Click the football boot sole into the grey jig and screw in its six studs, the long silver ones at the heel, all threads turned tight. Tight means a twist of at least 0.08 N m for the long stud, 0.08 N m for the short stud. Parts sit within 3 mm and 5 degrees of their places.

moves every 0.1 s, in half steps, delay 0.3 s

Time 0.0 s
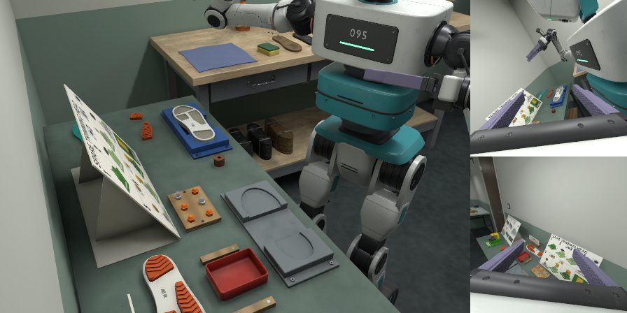C534 R491561515462529412409506541128e488597616 L581593468423507564561537570128e658653453

hold
B500500495
B500500484
B500500468
R498500502 B500500453
L498500502 B500500442
R500500502 B500500435
R500500502 B500500431
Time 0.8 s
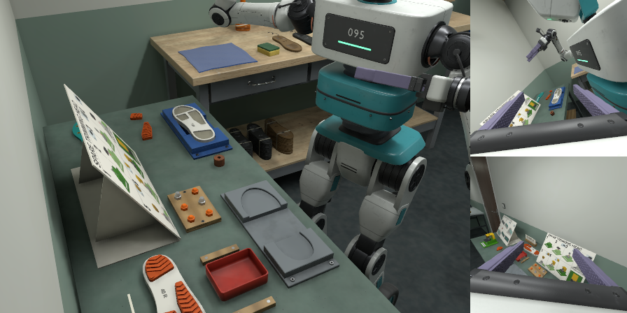C534 R489561526454529416413506549128e495597626 L574593470429507570567537564128e650653449

B500500432
B500500437
B500500446
B500500459
R500500498 B500500474
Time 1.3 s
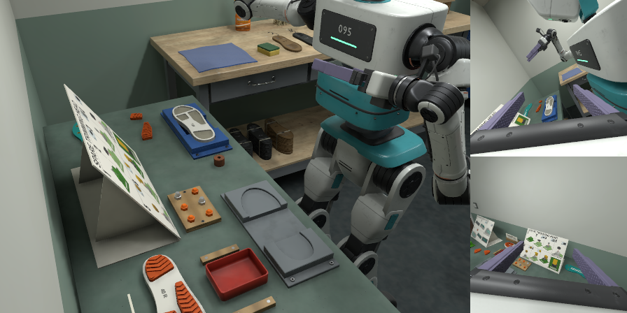C534 R488561556435529430428507569128e518597651 L556593481449507586581536545128e625653441

L500500498 B501500490
R499500496 B508500505
B521500518
L497502497 B535501530
B547502539
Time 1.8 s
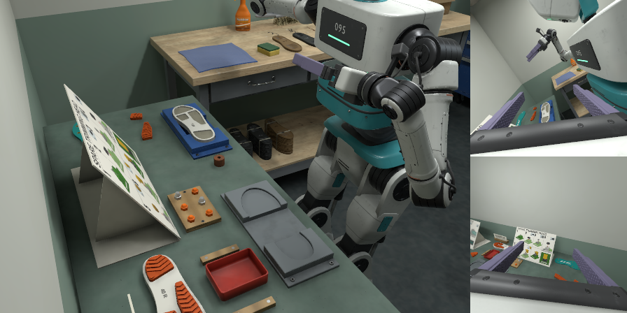C534 R489560566429529436434507575128e528597659 L551593486457507590585537538128e615653440

B555502545
R499500496 B559502548
L500500498 B558503548
B553503544
B544502537
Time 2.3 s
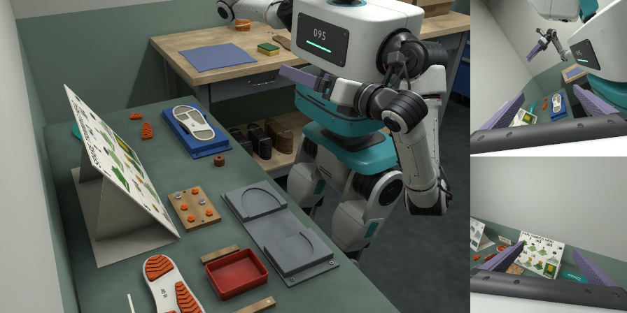C534 R463561535440529426424507564128e488596634 L537593466443507582578537551128e608653431

B532501527
R503498505 B518500515
L503498505
R503498505
hold
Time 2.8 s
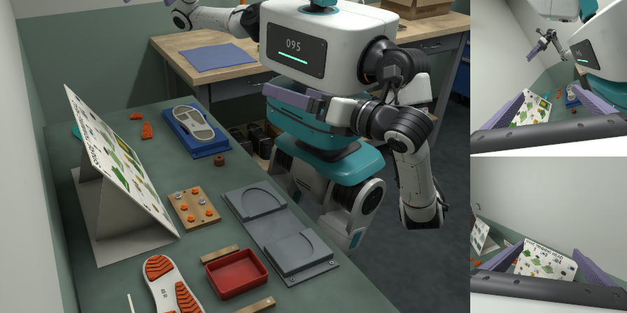C534 R446561508449529419416507555128e461596611 L528594448434507575571536560128e603653423

hold
hold
hold
L500500500
hold
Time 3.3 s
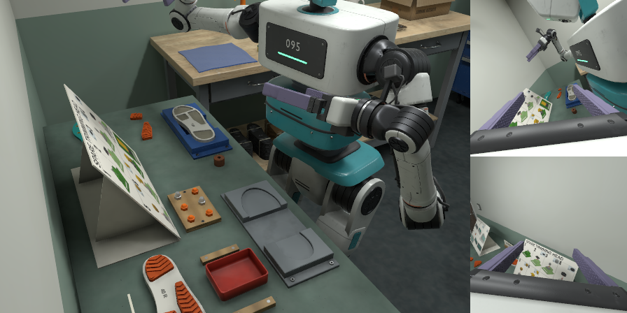C534 R446561509449529419416507554128e459597609 L529593448434507574571537560128e603653422

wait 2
R487522505505494497460 L522500468500492500500
R472548511511486495460 L542500433500482500500
R456576516519476492460 L556500411500476500500
R446596523524470490500 L562500402500474500500
R440606526526468490469 L561500408500476500500
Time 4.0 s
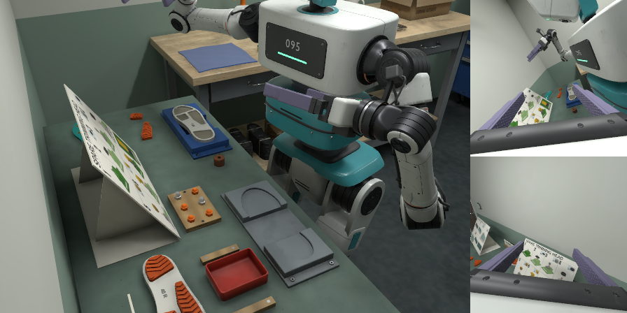C534 R444564509453532418415506552128e456605603 L532593443430507571568536563128e607653423

R438606526529468491500 L550500423500480500500
R439606528531468493500e520508526 L529500455500488500500
R439606530530470495500e515488531
R438604533530470497500e508470533
R437604531529468500500e497458525 L500500500
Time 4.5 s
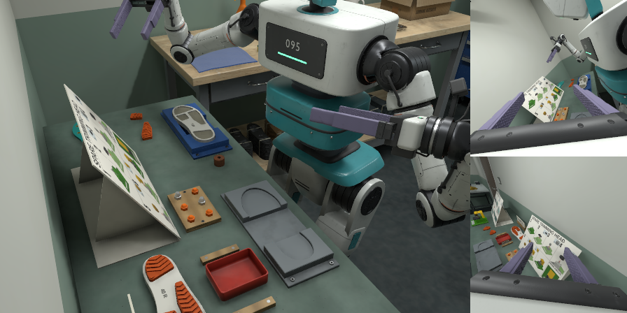C534 R429590515481553418403505526080e460621599 L546593420417506555553536576128e615651424

R437600531529470502500
R439598530528470504500e480462494
R438598533528470506500e472472476
R436600533528470508500e466480460
R433600531529470510500e466488448
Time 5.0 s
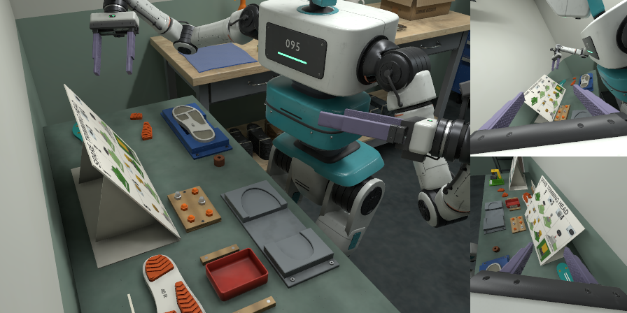C534 R413618524505574433400503496080e458612603 L547593420416507555553536577128e615651424

R432600534527470510500
R429600532527468512500
R431598532528468514500
R442580525523474513500
R457556518517482513500 L500500500
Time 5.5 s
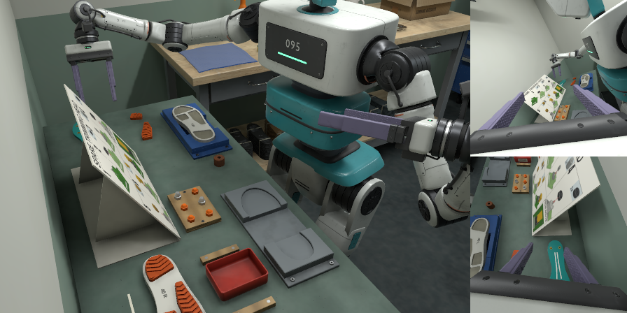C534 R395646533517588456405502467080e449609587 L547593420416507555553536577128e615651424

R474530510510490508500
hold
hold
hold
R498514498500502502500
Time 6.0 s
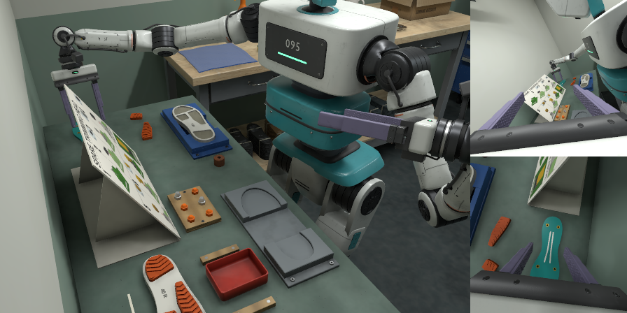C534 R384662539517595473413501450080e445607576 L547593420416507555553536577128e615651424

R497530497
R497546495500504500500
R497554495500506500500
R499546496
R500530498
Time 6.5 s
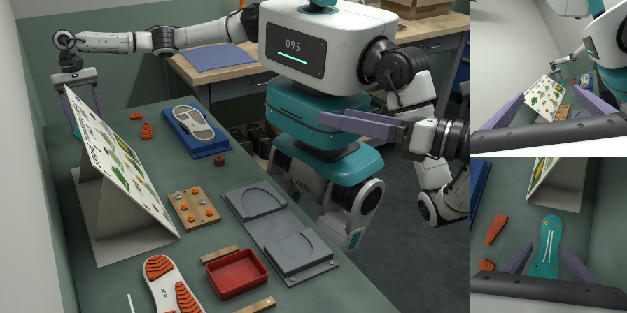C534 R383666538515595473413500451080e445609576 L547593420416507555553536577128e615651424

R500520498
R500514500500500502460
R500508500500500502460
R500502500498500500460
hold
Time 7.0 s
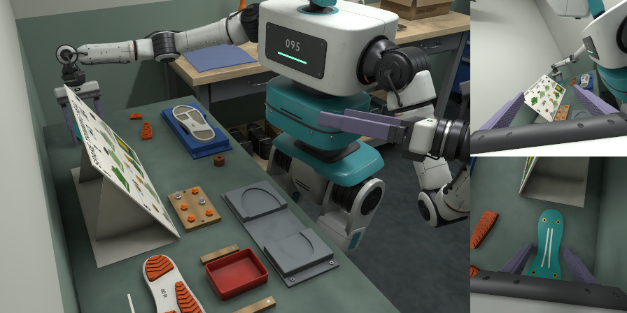C534 R383676537515595473412500453080e446612575 L547593420416507555553536577128e615651423

R500500500500500500460
R500500500502500500490
R500502500500500500490
R498502500500500500490
hold
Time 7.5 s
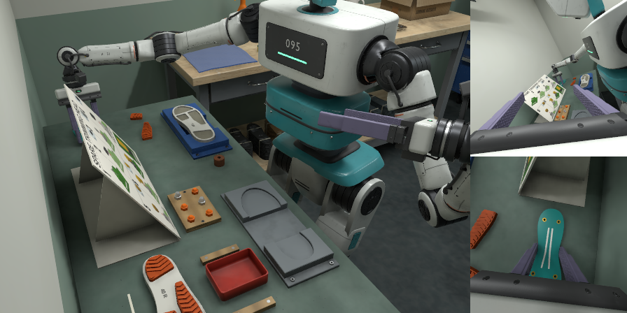C534 R383676537514595472412500453056e446612575 L547593420416507555553536577128e615651424

hold
hold
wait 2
R500482500
R503460503
R520438516
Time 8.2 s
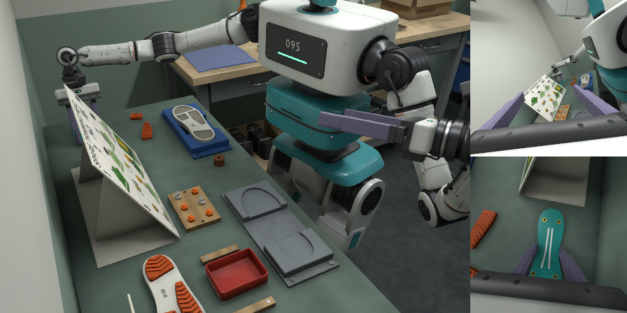C534 R383676537515595472412500453056e446612574 L547593420416507555553536577128e615651424

R540430532
R567444551e539502600
R589464558
R604478542
R613482518500500498500
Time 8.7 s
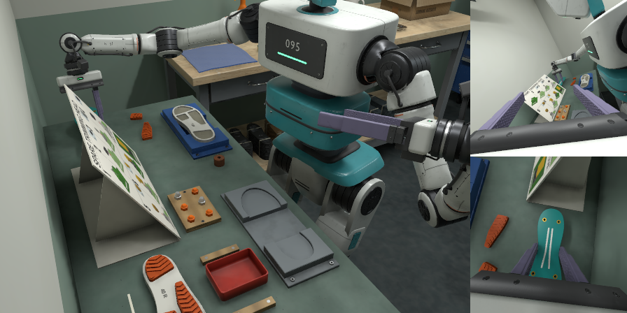C534 R389663542513595473411499454056e451611590 L547593420417507555553536577128e615651423

R617488490
R616490468
R614494452
R610496442497500497500
R604498433
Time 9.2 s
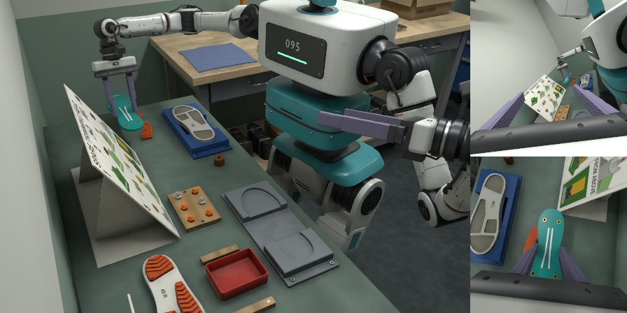C534 R418659548513596473411499454056e466592617 L547593420417507555553536577128e615651423

R596500427
R591500420
R588500419500502498500e474642465
R585500415e468638440
R585500413
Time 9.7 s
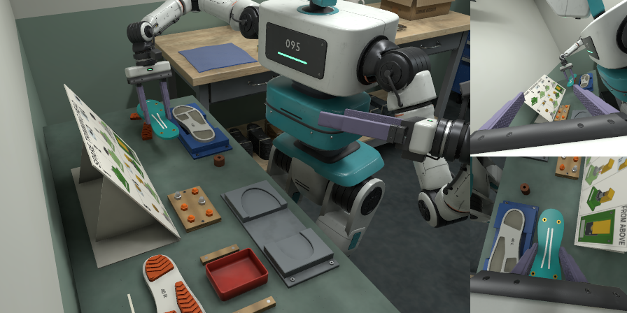C534 R446658531514595473411500454056e466593617 L547593420416507555553536577128e615651423

R582500410
R578500409498500498500
R577500407
R577500405e474540375
R577500405e476516374
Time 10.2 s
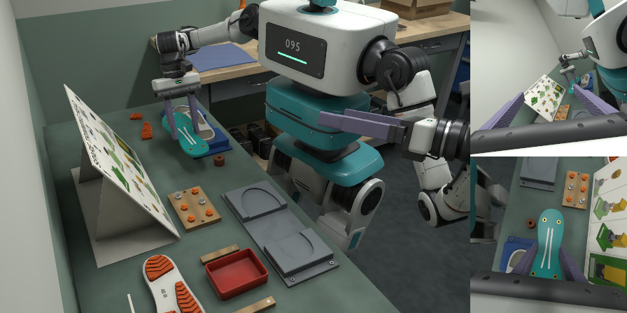C534 R469658507514595473411500455056e457623592 L547593420416507555553536577128e615651423

R575500407e482502377
R573502408e493498379
R573502404e500488381
R570502402e512490382
R568500401
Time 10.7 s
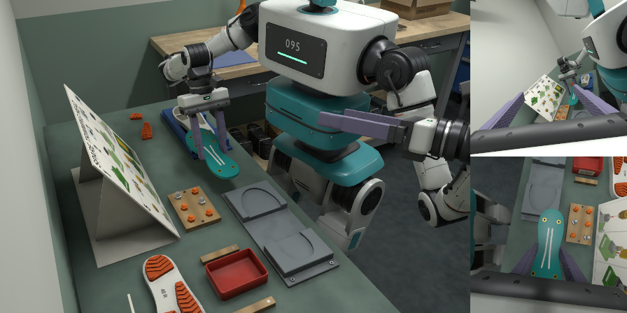C534 R490659481514595473411500455056e451629557 L547593420416507555553536577128e615651423

R568502401
R568502401
R568502401
R566502401
R562508404497502497500
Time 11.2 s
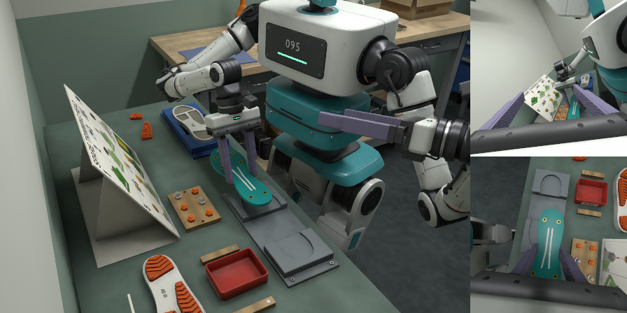C534 R509660455514595473411500455056e460626525 L547593420416507555553536577128e615651423

R557516415
R535524445
R514528478e521514491
R501520496
hold
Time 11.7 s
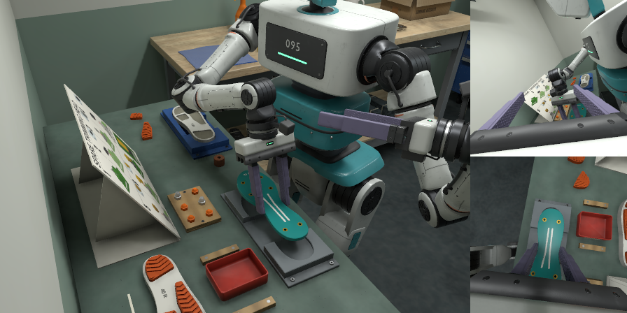C534 R526662430514595472411500455056e474623505 L547593420416507555553536577128e615651423

hold
hold
R498508500
R497518503
R497520503
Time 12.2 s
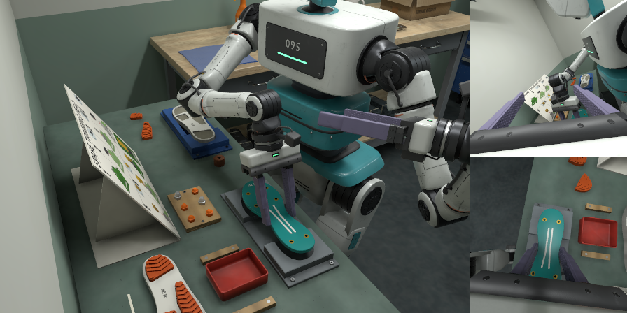C534 R526666429515595471411500455056e475625506 L547593420416507555553536577128e615651423

R498518500
R498518500
R500518500
R498522502
R497528505
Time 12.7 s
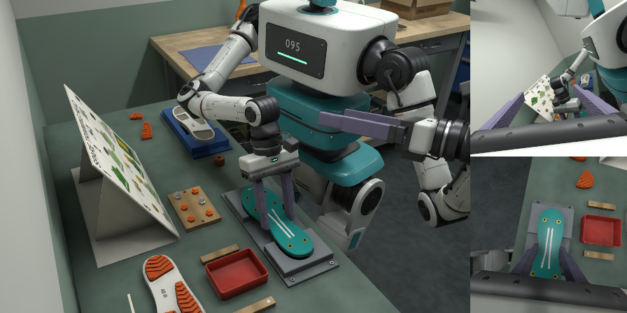C534 R526670429515595471410501455056e475627508 L547593420416507555553536577128e615651423

R497532505
R497536505
hold
hold
R497534505
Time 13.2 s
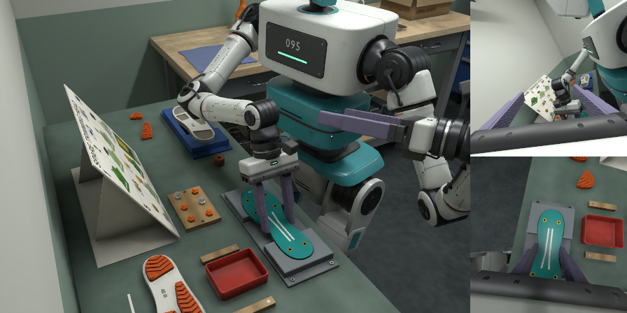C534 R526671429515594469411500455055e474628509 L547593420416507555553537577128e615651424

hold
R497532505
R498510502505502503490
R497488503502502502490
R497478505502502502490
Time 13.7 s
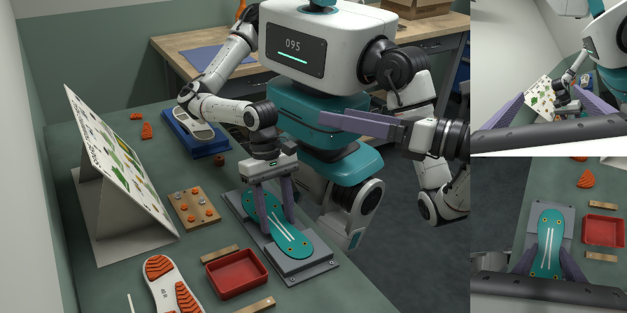C534 R526674429515594470411501455057e475629509 L547594420416507555553536577128e615651423

R497472505
R497470503
hold
hold
hold
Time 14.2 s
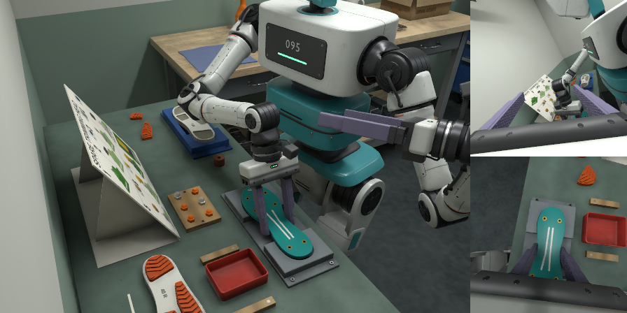C534 R526671429514595471410500456057e475626508 L547593420417507555553536577128e615651423

hold
hold
R502494500
R502486500498500498500
R502484500
R500488500
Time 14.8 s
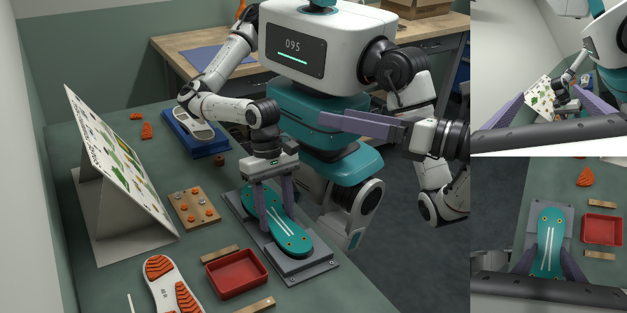C534 R526670429514595472410500456057e475626507 L547593420416507555553536577128e615651423

R500498500
R500510500
R498522500
R498524500
R500522500
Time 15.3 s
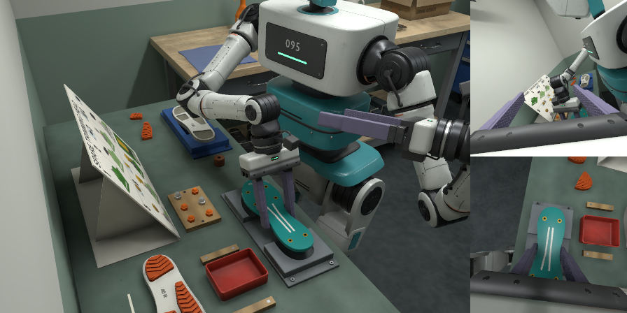C534 R526669429515594471410500456057e474626507 L547593420416507555553536577128e615651423

R502518500
R500520500
R500522500e504518509
R498524502500500500500
R498528502
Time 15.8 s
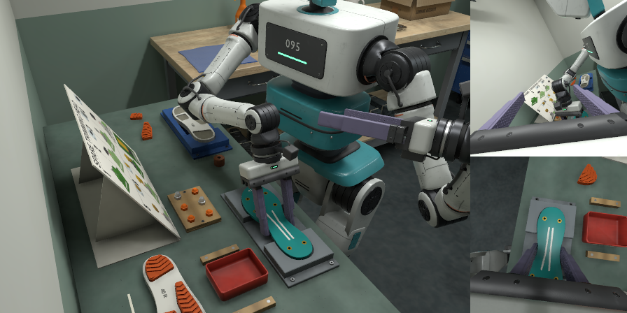C534 R526674428515594471410500456057e475628509 L547593420416507555553536577128e615651423

hold
R498528502
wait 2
R498518502
R498510502
R498500502
R498494502
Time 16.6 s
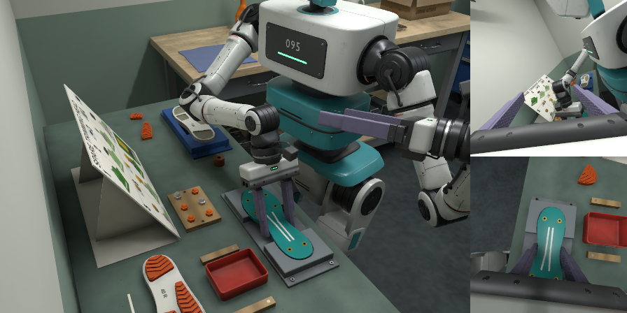C534 R526674428515594470410500456057e475629509 L547593420416507555553537577128e615651423

R498492502
hold
hold
R498492502500500500519
hold
hold
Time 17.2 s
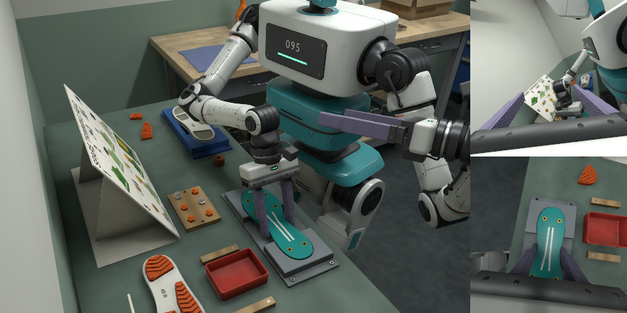C534 R526674428515594470410500456057e475629509 L547593420416507555553536577128e615651423

hold
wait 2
R500484500
R500454500
R495428507
R486412520
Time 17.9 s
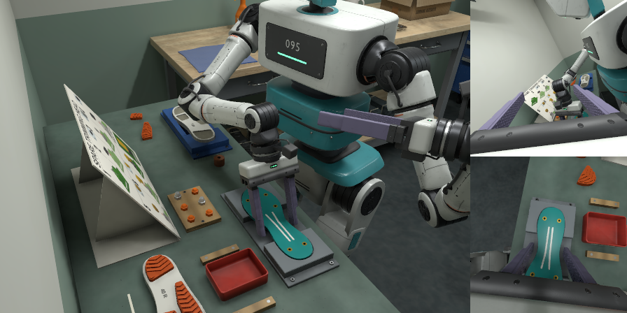C534 R526673429515594470410500456076e474628509 L547593420416507555553536577128e615651423

R472406537500502500500 L486502503500500498460
R457410555500504500500 L465506510497500497460
R448414567500506500500e433436538 L437510520497498495460
R446416572500506498500e421412551 L410514529497498495460
R442430577500508498500e425426568 L396518532496498493460
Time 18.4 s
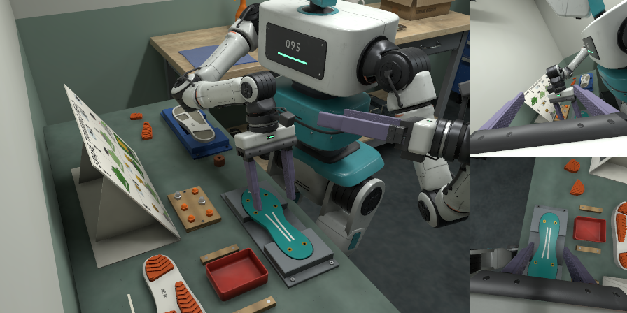C534 R522651435515594469410500457076e467619509 L545594420417507555553536576128e614651423

R431454583500514498500 L393520533496498493460
R421476586498518498500 L393522534496496491469
R413492585495522497500 L395524536495496487500e455490475
R403498579495526497500 L398528539494494483500e448484471
R394498567495530497500 L399532543492494481500e442480472
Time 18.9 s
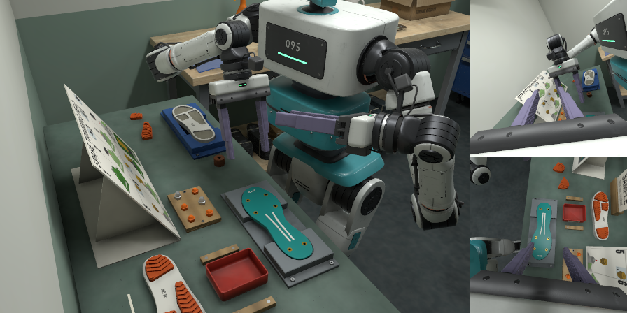C534 R505633455512593466406500466076e449605529 L519598428417515554555535576032e606650419

R390490556494532499500 L405540550489494478500e436476471
R389480552494534499500 L412546557488492474500e426472474
R390476556494534499500 L423554560486490466500e415468476
R392476559492534502500 L432566563482490459500e399460482
R394482565490536502500 L441582554479488451500e390454492
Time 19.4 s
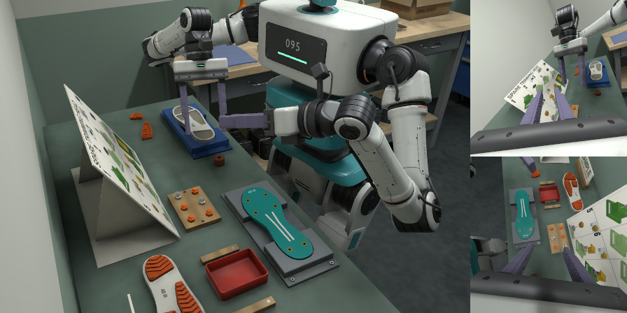C534 R477631474504590457400500492076e443607563 L492608441420534549558531575030e589644411

R395492569490538502500 L447594539477488444500e386448503
R400506576491538504500 L458606524474486438500e392444512
R408518582491540504500e558476620 L478616513471486435500e409434506
R426524582491538504500 L501620504471486435500e424420499
R449526575493534506500 L520620496470484433500e431414501
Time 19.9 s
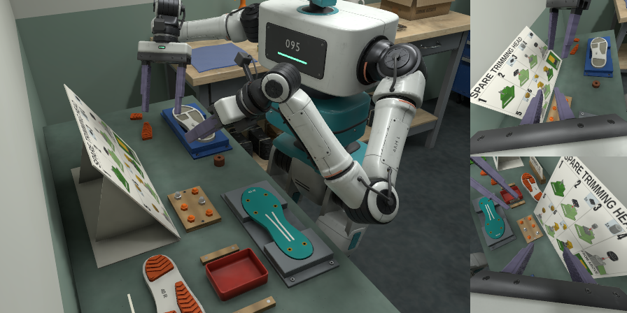C534 R448626491487586451403501526076e450603594 L475629454440573532562517576030e560632410

R471520554495524505500 L527604494474486440500e437424512
R489510525 L527576494479490453500e449442520
R497502505 L520546496487494470500e469464515
L510520498
L504504499500500498500
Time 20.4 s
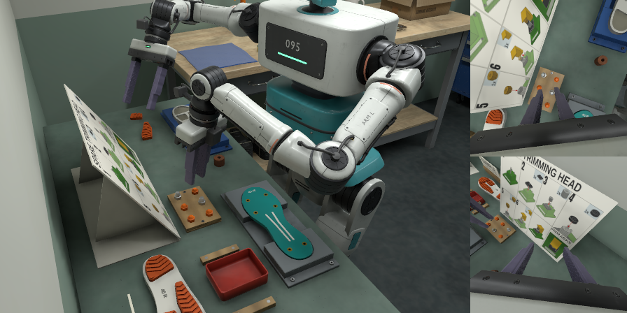C534 R433632510470582451415500552076e465590616 L477660455491600504557502582030e542612412

hold
hold
L500518500
L500534500
L500538500
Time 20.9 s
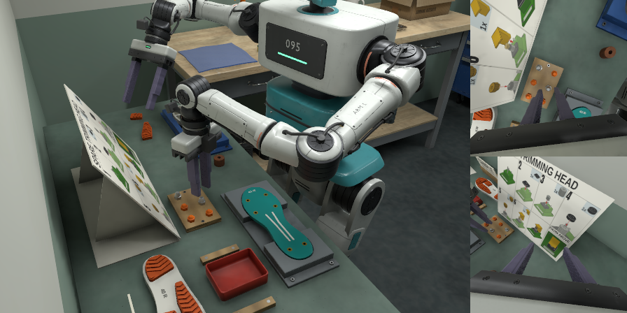C534 R433632510470582451415500552076e465591616 L479664454500600500556500583030e540610413

L502532500
L500526500
L500520500500500500470
hold
hold
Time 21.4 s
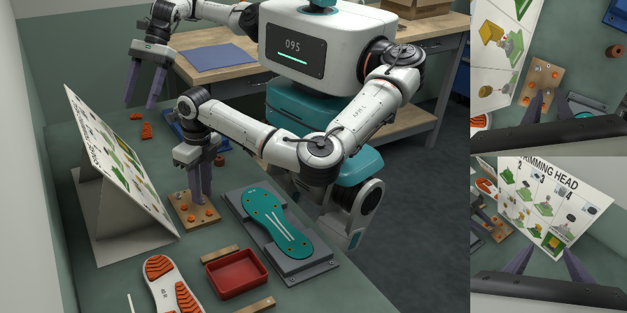C534 R432632510470582451415500552076e465591616 L479672454500600500556500583030e541614413

L500500500
hold
hold
hold
hold
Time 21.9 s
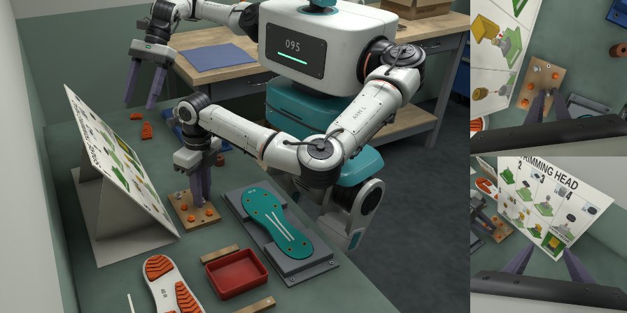C534 R433632510470582451415500552076e465591616 L479674454500600500556500583016e542615413

L500486500500494500500
L500470500500488500500
L500454500500480500500
L505444497500470500500e497458486
L525450476500452500500e518444463
L551466454500432500500e547460446
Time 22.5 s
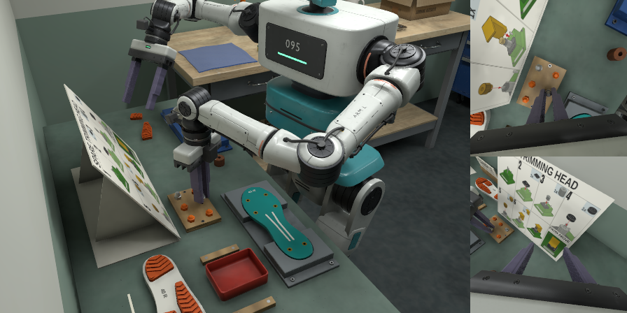C534 R433632510470582451415500552076e465591616 L479668454500600500549500587016e541612413

L572484437502416500500
L586494425502408498500
L591500422502404498500
L591500422500404498500
L591502420499404496500
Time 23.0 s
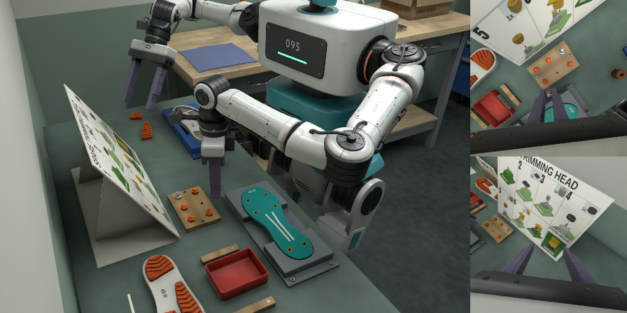C534 R433632510470582451415500552076e465591616 L494660441499600500484499599016e556605399

L591502420499404496500
L589502420500404498500
L588500425500408500500
L572500439500426498500
L550500456500446498500
